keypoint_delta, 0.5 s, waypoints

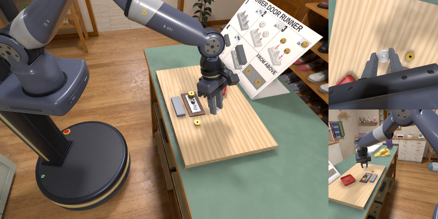R 187 480 412, 25 93 -26, -70 -1 -71, 27. Base. Camera 567, 1 77 64, 100 -2 0

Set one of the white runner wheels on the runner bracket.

R442502538496500497504500503 B500500500
